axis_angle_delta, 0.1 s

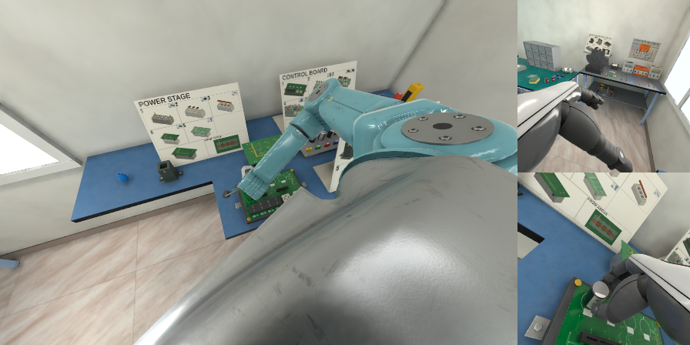R 375 -260 834, 4 0 -100, 78 -62 3, 18, tips 13 30 124, 22 66 125, 5 60 124. L 420 297 1185, 76 11 -64, 15 -99 0, 96, tips 15 12 123, 21 -106 124, 4 -106 125. Base. Head -44 56. Camera 89 -48 1448, 40 -39 -83, -69 -72 0

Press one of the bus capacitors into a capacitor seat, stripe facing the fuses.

right position: -0.1 -0.1 -0.4; rotation: -0.19 0.93 0.30 0.2; gripper: 0.3; thumb: 0.5 1.7 -0.5; index: -0.2 -1.6 -0.5; middle: 0.0 0.0 0.1
left position: 0.1 0.0 0.0
base: 0.0 0.0 0.0
